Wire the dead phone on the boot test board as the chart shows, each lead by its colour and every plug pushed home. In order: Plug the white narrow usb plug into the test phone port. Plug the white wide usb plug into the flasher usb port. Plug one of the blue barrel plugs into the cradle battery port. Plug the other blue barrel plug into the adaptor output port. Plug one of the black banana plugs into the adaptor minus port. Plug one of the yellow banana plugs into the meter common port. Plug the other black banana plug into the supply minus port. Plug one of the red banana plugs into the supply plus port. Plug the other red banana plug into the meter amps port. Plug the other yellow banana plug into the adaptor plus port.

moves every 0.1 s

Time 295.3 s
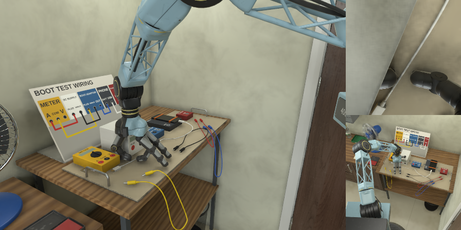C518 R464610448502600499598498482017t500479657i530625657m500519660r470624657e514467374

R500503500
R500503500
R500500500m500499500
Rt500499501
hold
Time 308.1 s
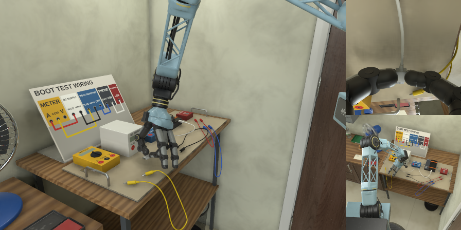C518 R479601440480593468576494435008t500480658i530597675m500512661r470601674e524448393

R514479515507489495500r500495502
R520473522510484494500i500499500m500487492
R524471528513480493500t500510495m500485491r500498501
R528470532515478493500t500511494m500483489r500498501
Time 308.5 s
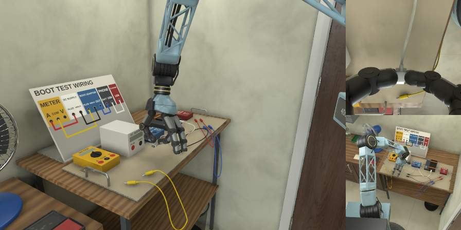C518 R487590450493597479588496453008t500480658i530594676m500512661r470597675e527443387

R528470532516476494500t500513493m500480488r500498501
R526471535517476495500t500513492i500501500m500480487r500498501
R524473538518476496500t500515492i500502499m500478486e508485481
R521477539518476498500r500501499e510485486
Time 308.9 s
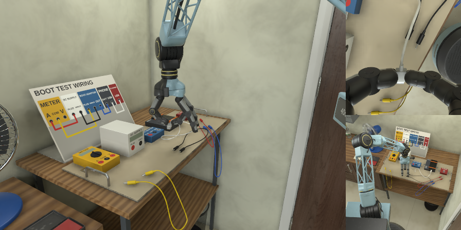C518 R498579464502600499598498482008t500480658i530595676m500512661r470596676e531435380

R519482540518476500500t500515491m500477485
R519490542518476502500t500516490m500476484
R520498540518478503500
R516501529513484503500i500499501m500475483r500499501
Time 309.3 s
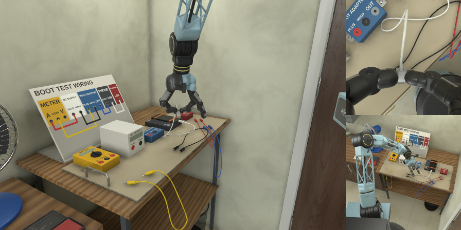C518 R507573484495596528598499521008t500481659i530596675m500512661r470596675e538426385

R511501517508491502500e512488517
R507501512506494502500
R506502512506494502500
R507502513505494502500
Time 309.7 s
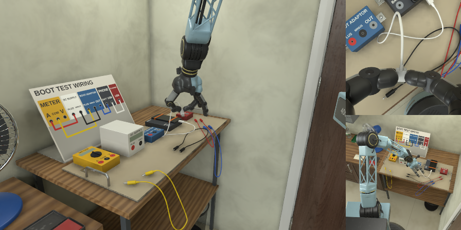C518 R510574491488592536594499533008t500481659i530595676m500512661r470595676e544421394

R508502512505494502500
R507501511505494502500
R508501515506497503500
R511502520507501504500
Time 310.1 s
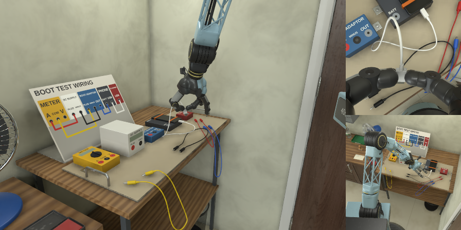C518 R513574495483589542592499540008t500481659i530595676m500512661r470595676e554416408

R512502523508503504500e523497537
R512502523509503504500e517501530
R511502524510506504500e507505521
R515503532512514504500e487514508
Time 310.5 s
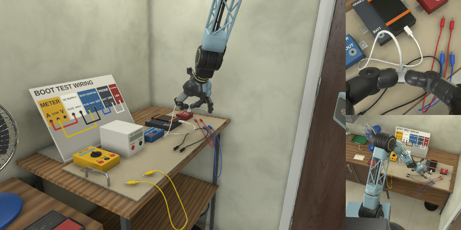C518 R519575507481581555594499534008t500481659i530595676m500512661r470595676e561417421

R517505539515521504500t500515491i500499500m500477486r500499500
R515505541516524503500t500516490m500476484
R513505541516524501500m500475484
R505505539515521499500m500475483e457544489
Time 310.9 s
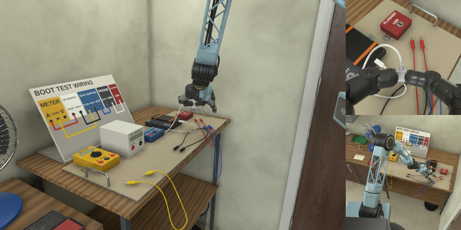C518 R527577525500567574600499501008t500481659i530594676m500512661r470594676e545430418

R498506536514518498500e472540506
R494508537513517498500e485538525
R488511539512518497500e494541541
R483515541512518497500e499549551
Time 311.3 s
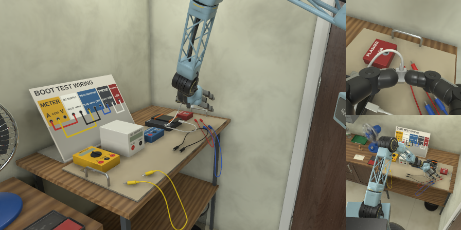C518 R525580542523552582596498474007t500481659i530594676m500512661r470594676e538447428

R484516539511516496500e503552551
R487515537510514496500e503555545
R490514534509512497500e499555532
R494516531507509497500
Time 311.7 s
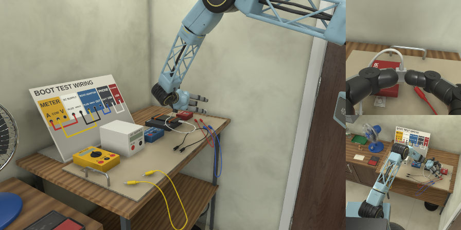C518 R520587558546539580587497451007t500481659i530594676m500512661r470594676e539470448

R497516527505505498500
R500513521504503499500
R502508514
R501504507
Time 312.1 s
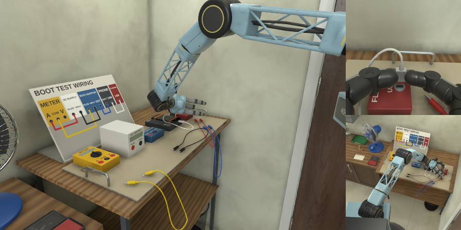C518 R520593567552534578583498445007t500481659i530594676m500512661r470594676e539485453

Rt500514492i500499500m500478486r500499500
Rt500511494i500497501m500483490r500497501
Rt500509495i500498501m500486492r500498501
Ri500500501r500500501
